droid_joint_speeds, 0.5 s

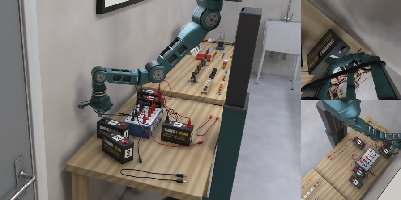R joints -36 36 61 -1 -97 114, 505 195 149, 14 -63 -76, 14 -75 65, 4, tips 0 -3 150, 12 7 151, -12 7 151. Torso joints 791. Base. Camera -135 1632 888, 25 -89 -39, -95 -29 6

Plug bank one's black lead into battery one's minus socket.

[0.00, 0.00, -0.01, 0.00, 0.01, 0.00, 1.00, 0.000, 0.000, 0.000, 0.000, 0.000, 0.000, 0.000, 0.000, 0.000, 0.000, 0.000, 0.000, 0.000]
